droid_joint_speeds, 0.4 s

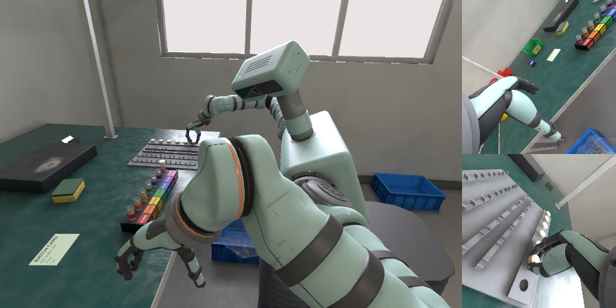R joints 57 98 -27 113 91 -73 67, 597 -376 31, 0 0 -100, 100 -9 0, 14, tips 13 27 105, 20 53 105, 6 53 105. L joints -44 74 108 128 139 -103 53, 355 433 194, 0 0 -100, -100 0 0, 81, tips 13 10 103, 18 -89 104, 3 -90 105. Torso joints 48. Base. Camera 224 648 494, 17 -88 -44, -98 -19 1

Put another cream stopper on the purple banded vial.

[0.57, -0.25, -0.03, 0.09, 0.33, -0.65, 0.17, 1.00, 0.001, 0.003, -0.002, 0.002, -0.001, -0.002, 0.000, 0.000, 0.000, 0.00, 0.00, 0.00, 0.00, 0.00, 0.00, 0.00, 0.00, 0.000, 0.000, 0.000, 0.000, 0.000, 0.000, 0.000, 0.000, 0.000, 0.000, 0.000, 0.000, 0.000]
